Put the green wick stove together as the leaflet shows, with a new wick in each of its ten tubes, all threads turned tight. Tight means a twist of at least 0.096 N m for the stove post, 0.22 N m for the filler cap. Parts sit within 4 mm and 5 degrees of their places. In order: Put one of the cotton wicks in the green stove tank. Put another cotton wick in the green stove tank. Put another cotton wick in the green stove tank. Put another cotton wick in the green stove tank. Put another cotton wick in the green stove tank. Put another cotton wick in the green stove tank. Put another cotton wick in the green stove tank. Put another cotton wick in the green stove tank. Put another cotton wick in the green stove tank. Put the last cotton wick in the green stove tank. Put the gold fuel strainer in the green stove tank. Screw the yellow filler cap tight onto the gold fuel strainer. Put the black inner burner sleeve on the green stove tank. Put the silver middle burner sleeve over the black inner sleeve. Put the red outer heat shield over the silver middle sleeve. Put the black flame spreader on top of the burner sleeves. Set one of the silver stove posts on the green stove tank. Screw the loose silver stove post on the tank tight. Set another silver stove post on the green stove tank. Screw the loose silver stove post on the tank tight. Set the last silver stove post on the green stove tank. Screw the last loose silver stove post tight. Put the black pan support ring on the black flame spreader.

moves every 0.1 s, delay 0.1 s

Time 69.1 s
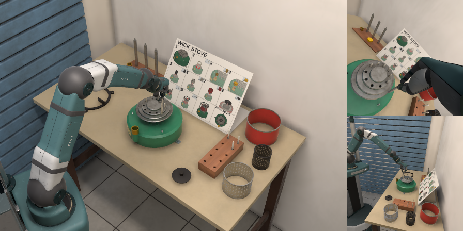C545 R488791579504600505553493585000t515537625i516554626m507544564e434696485

R456491537500490501500
R464501531500492501500
R474510522500495501500
R485517512
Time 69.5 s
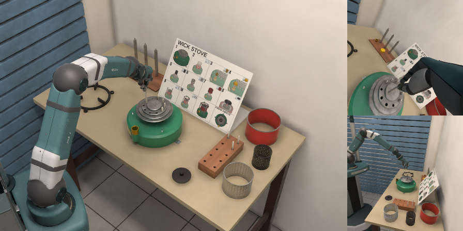C545 R474791591503600505543495590000t515537625i516554626m507544564e430698491

R493517505501499500500t501505498i501494498
R498512501t501504499i501495498m500500501
Rm500500502
Rm500500503
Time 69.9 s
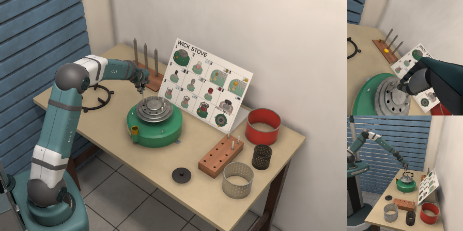C545 R472796593503600506542494591000t516537625i516554626m507544565e430700493

hold
hold
R500503501
R500506502
R500509502
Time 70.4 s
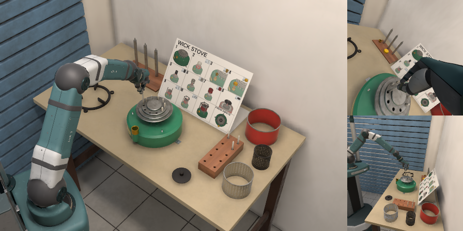C545 R472797593502600506542494591000t516537625i516554626m507544567e431700494

R500511501
R500516500
R500521499
R500525499
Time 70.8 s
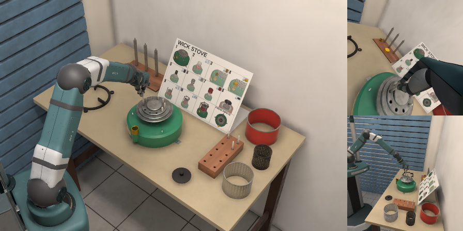C545 R472802593502600506542494591000t516537625i516554626m507544567e432703496

R500526498
R500522499
R500517499t500504499i500497499
R500509499t500501500i500499500
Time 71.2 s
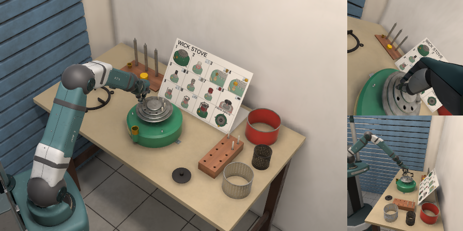C545 R472812593502600506542494591000t516537625i516554626m507544567e433706500

Rt500499500i500501500
Rt500497500i500503500
Rt500495500i500505500
Rt500493499i499508499m500500502
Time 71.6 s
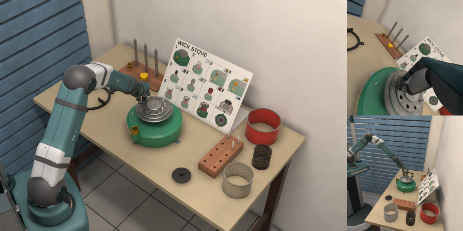C545 R472813593503600506542494591001t516535625i516556626m507544567e434707500

Rt500496500
Ri499504500
R500498500m499500502
R500491500t500501500
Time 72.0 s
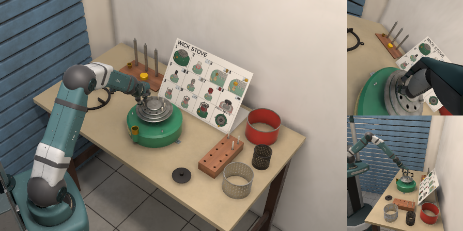C545 R472813593503600506542494591009t516530625i515564626m507544569e434706500

R501484500i500499500m500500502
R505481498500501500500m500500502
R511482495500502500500m500500502
R525488489500505500500m500500502
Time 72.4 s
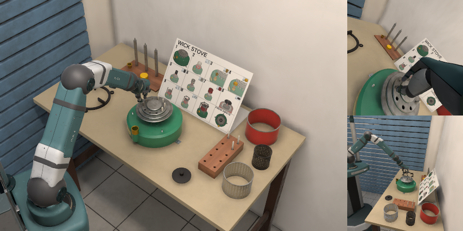C545 R473807592503600506543494590007t516531625i515563626m506544572e433704497

R537495483500507500500m500500502
R546501479500509500500
R549505477500509500500m500499501
R550508477500509500500
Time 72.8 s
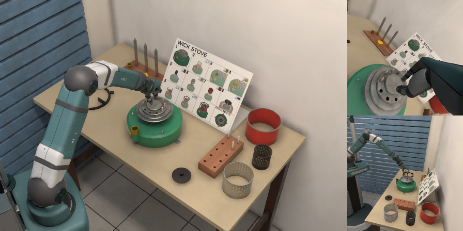C545 R491806584503600505553494584007t516531625i515563626m506544574e439704494

R551509477500509500500
R551510476500509500500
R551511476500509500500
R551511476500509500500
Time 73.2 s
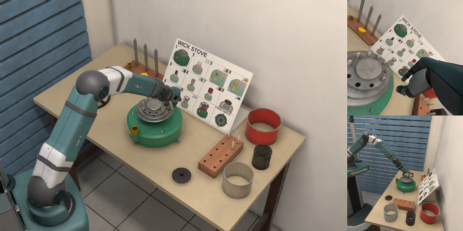C545 R509809576504600505563494578007t516531625i515563626m506543574e448708493

R551511476500509500500
R551510476500508499500
R551510476500508499500
R550511476500508499500
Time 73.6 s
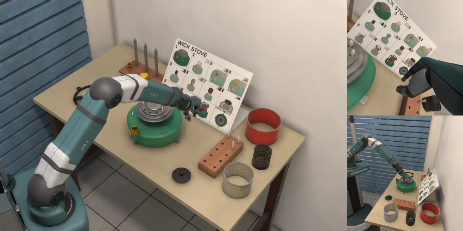C545 R529814567504600504572494569007t516531625i515563626m506543574e458714491

R550511476500508500500
R551510476500508500500
R550510477500508499500
R547510478501507499500
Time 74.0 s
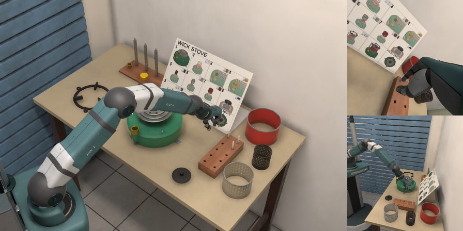C545 R552819556504600503580495559007t516531625i515563626m506543574e468724489

R542509480500506499500
R532507484500505499500
R521504489
R511502494
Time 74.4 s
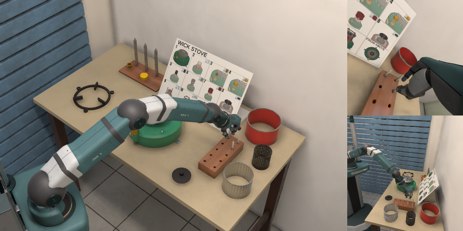C545 R566822550505600503584494554007t516531625i515563626m506543574e474732487

R504500497500501500500
hold
hold
hold
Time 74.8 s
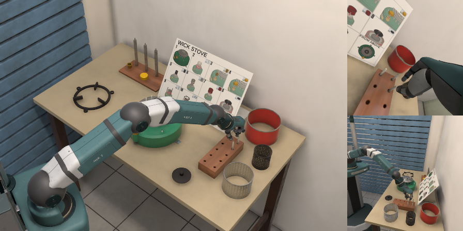C545 R567822549505600503585494553007t516531625i515563626m506543574e474733487

R500506500
R500512500
R500517501
R500516501
R500514500
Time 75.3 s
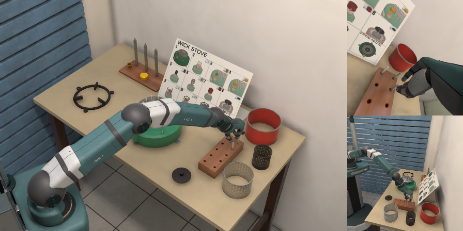C545 R567827550505600503584494553007t516531625i515563626m506543574e476736488

R500510500
R500506500
hold
hold
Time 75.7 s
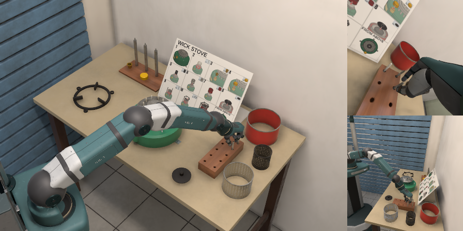C545 R567830550505600503584494553007t516531625i515563626m506543574e476738488

Rt500506500i501494500
hold
Ri501493500
Rt499506500i500493500
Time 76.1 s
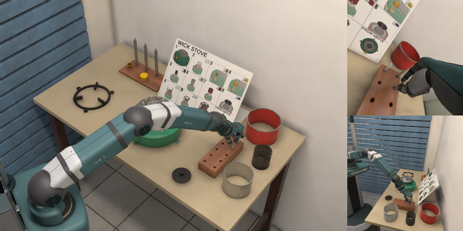C545 R567830550505600503584494553000t516536625i516557626m506543574e476738488

Rt499505500i500494500
Rt500502499i501496499
Rt501506497i501493497m500500498
Rt501508497i501493497m500500497
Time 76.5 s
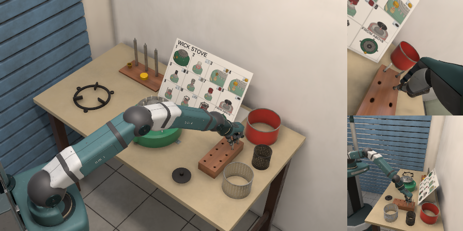C545 R567830550505600503584494553000t515535625i517553626m506543574e476738488

R500499500t501508497i500498498m500500497
R500491500t501506498i500500499m500500497
R500482500i500500499m500500497
R500473499i500500499
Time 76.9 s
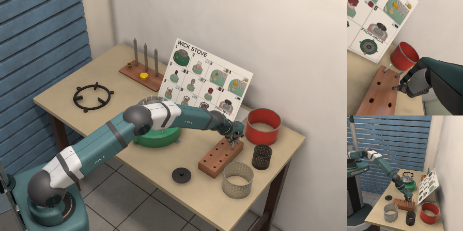C545 R567827550505600503584494553000t515534625i517552626m506543570e475736488

R498469500t501507498i500500499
R492472503500499500500
R483478507500497500500
R469481512500496500500
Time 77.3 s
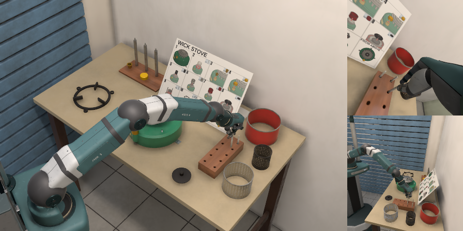C545 R563816551505600504584494555000t515535625i517552626m506543569e472728487

R458481516500494500500
R451481519500493500500
R450482520499493501500
R449483520499492501500t502509498i500499499m500501499
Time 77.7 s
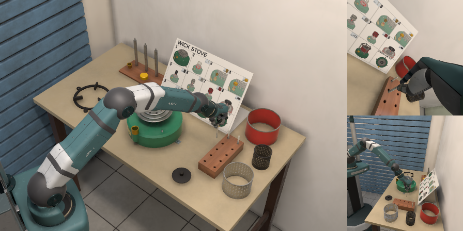C545 R543807559505600504577494563000t515535625i517552626m506543569e462715487

R449483520500492501500i500498499m500501498
R448483520500492500500t502510497i501498498
R448483521500492501500i500497498m500500497
R448483521500491501500t501510497
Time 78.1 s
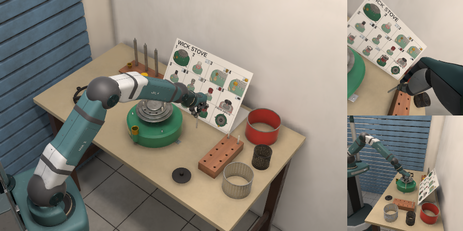C545 R524801566505600505570493571000t516537624i516554626m506544566e450705487

R448483521500491501500t501507498i501493498
R448483521500491501500m500501498
R449483521500491501500
R450484520500491501500
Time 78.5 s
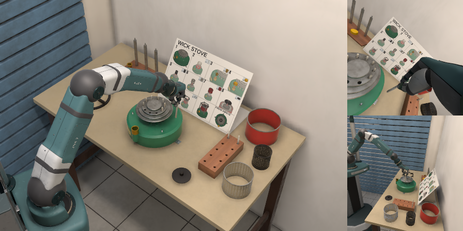C545 R504794574504600505561493579000t517538624i516555626m506545564e440699486

R452487519500491500500
R461495516500493500500
R473504511500495501500
R486511506t499506498i501493497
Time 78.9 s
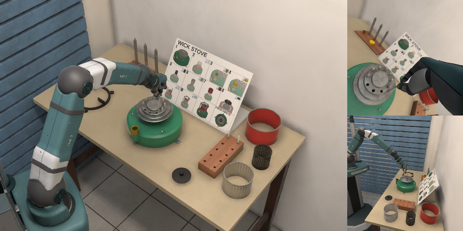C545 R488792580504600505553493585000t517538624i516555626m506545563e434696486

R494514503t499503499i501495498m500499501
R498510501i501496498m500499503
hold
Rm500500503
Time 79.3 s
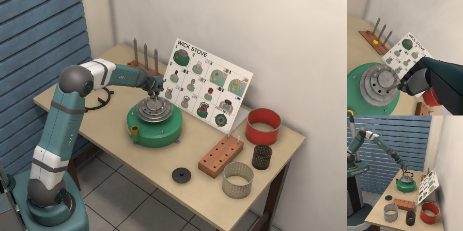C545 R487796581503600505552494585000t516537624i516555626m506544566e434697488

hold
hold
R501503499
R502507498
R502509499
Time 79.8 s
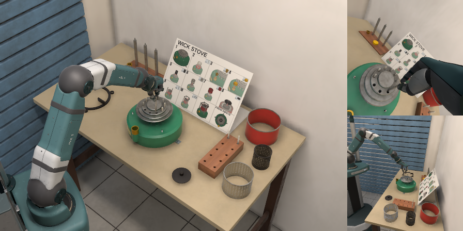C545 R487797580503600505552494585000t516537624i516555625m506544567e435698488

R501510500500500500500
R500515500
R499521500
R499524501
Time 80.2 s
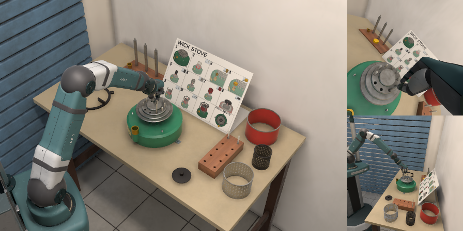C545 R487803580503600505552494585000t516537624i516555625m506544567e436700491

R499524501
R499522501
R499517500t500503499i500497499
R499509500t500501500i500499500
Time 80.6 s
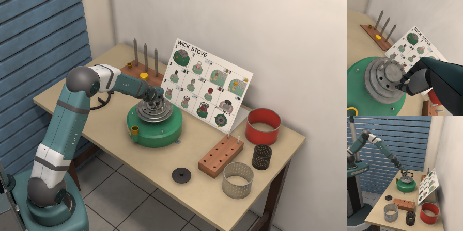C545 R487812581503600505552494585000t516537624i516555625m506544567e438704495

Rt500499500i500501500
Rt500497500i500503500
Rt500495500i500505500
Rt500494500i499507500m500500502
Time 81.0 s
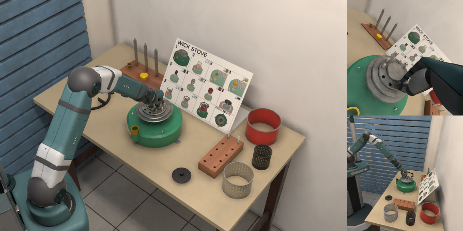C545 R486813581503600505552494585000t516535624i516557626m506544568e438704495

Rt500496500i499505500
Rm500500502
R500499500m500500502
R500492500m500500502
